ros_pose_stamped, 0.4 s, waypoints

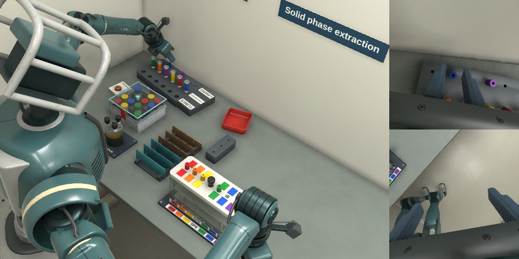R 381 -380 276, 0 0 -100, 0 -100 0, 110. L 529 680 80, 50 22 -84, 41 -91 1, 28. Base. Camera 59 -855 1188, 27 68 -68, 95 -32 6
right_pose: {position: {x: 0.3812, y: -0.3803, z: 0.2765}, orientation: {x: 1.000, y: 0.000, z: 0.001, w: 0.002}}
right_gripper: {position: 0.1100}
left_pose: {position: {x: 0.5290, y: 0.6803, z: 0.0800}, orientation: {x: -0.938, y: -0.202, z: -0.278, w: 0.055}}
left_gripper: {position: 0.0279}
base: {forward: 0.0000, left: 0.0000, turn_left: 0.000}

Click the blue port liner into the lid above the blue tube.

right_pose: {position: {x: 0.3815, y: -0.3804, z: 0.2766}, orientation: {x: 1.000, y: 0.000, z: 0.001, w: 0.002}}
left_pose: {position: {x: 0.5287, y: 0.6791, z: 0.0501}, orientation: {x: -0.938, y: -0.202, z: -0.278, w: 0.055}}
base: {forward: 0.0001, left: -0.0001, turn_left: 0.000}
